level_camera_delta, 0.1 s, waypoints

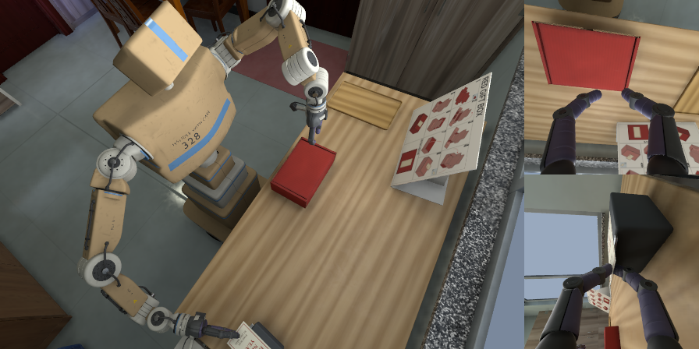R -169 885 -88, 98 11 -17, -10 99 2, 0, tips 0 -5 145, 0 6 146. L 119 750 530, 8 100 -4, 41 0 91, 29, tips 0 23 146, 0 -23 146. Base. Camera 962, -9 89 45, 100 10 0

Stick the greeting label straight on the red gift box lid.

R480480510t500524484i500463473 L500500500500500500501t500501500i500500500 B500500500
